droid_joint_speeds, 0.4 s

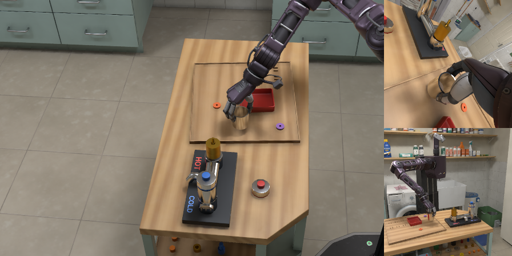R joints 54 94 -94 111 44 -19 43, 367 -401 74, 0 1 -100, 100 10 0, 44, tips 13 9 105, 21 66 105, 5 65 105, -9 35 47, -18 35 43. Torso joints 763. Base. Camera 885 755 1319, -21 -67 -72, -93 35 -6

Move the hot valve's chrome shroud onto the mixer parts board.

[-0.02, 0.00, -0.05, -0.03, -0.13, 0.05, 0.11, 0.64, 0.000, 0.000, 0.000, 0.000, 0.000, 0.000, 0.000, 0.000, 0.000, 0.000, 0.000, 0.000, 0.000, 0.000, 0.000, 0.000, 0.000, 0.000, 0.000]
